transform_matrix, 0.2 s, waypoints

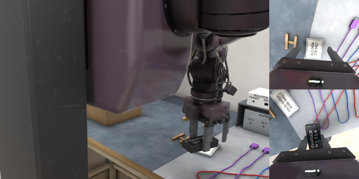R 322 -70 904, 0 1 -100, -37 -93 -1, 44. L 510 -10 848, 0 -1 -100, 10 -99 1, 97. Base. Camera -315 -377 1239, 73 63 -26, 65 -76 2
right matrix: 0.928 -0.373 0.003 0.322 -0.373 -0.928 0.006 -0.070 0.001 -0.007 -1.000 0.904; gripper: 0.044
left matrix: 0.995 0.101 0.001 0.510 0.101 -0.995 -0.006 -0.010 0.000 0.006 -1.000 0.848; gripper: 0.097
base: 0.000 0.000 0.000

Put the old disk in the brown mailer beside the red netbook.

right matrix: 0.947 -0.322 -0.005 0.307 -0.322 -0.947 0.000 -0.093 -0.005 0.002 -1.000 0.919; gripper: 0.035
left matrix: 0.995 0.101 -0.003 0.490 0.101 -0.995 0.003 -0.012 -0.003 -0.004 -1.000 0.846; gripper: 0.094
